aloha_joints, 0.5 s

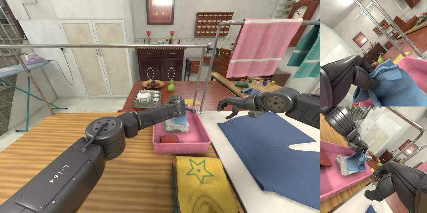R joints 121 70 -117 102 98 -35 2, 582 -294 978, 27 14 -95, 84 45 31, 35, tips 13 16 104, 18 63 105, 3 64 105, -10 63 102, -24 65 92. L joints 88 -6 -93 49 24 -51 79, 738 -105 924, 53 -5 -85, -84 7 -53, 4, tips 10 -28 105, 18 -45 106, 4 -44 107, -11 -42 103, -24 -40 92. Torso joints 598. Base. Head 0 32. Camera 144 -2 1290, 85 0 -53, 0 -100 0
[1.529, -0.109, -1.630, 0.853, 0.412, -0.894, 1.370, 0.05, 0.010, -0.028, 0.105, 0.018, -0.045, 0.106, 0.004, -0.044, 0.107, -0.011, -0.042, 0.103, -0.024, -0.040, 0.092, 2.106, 1.225, -2.038, 1.780, 1.713, -0.613, 0.037, 0.44, 0.013, 0.016, 0.104, 0.018, 0.063, 0.105, 0.003, 0.064, 0.105, -0.010, 0.063, 0.102, -0.024, 0.065, 0.092, 0.598, 0.000, 0.000, 0.000, 0.001, 0.557]

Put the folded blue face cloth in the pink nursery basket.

[1.511, -0.040, -1.631, 0.998, 0.410, -0.951, 1.389, 0.00, 0.017, -0.063, 0.087, 0.016, -0.023, 0.095, 0.004, -0.031, 0.100, -0.009, -0.037, 0.100, -0.024, -0.040, 0.092, 2.106, 1.225, -2.038, 1.780, 1.713, -0.613, 0.037, 0.44, 0.013, 0.015, 0.104, 0.017, 0.064, 0.105, 0.004, 0.064, 0.105, -0.010, 0.063, 0.102, -0.023, 0.065, 0.092, 0.598, 0.000, 0.000, 0.000, 0.001, 0.559]
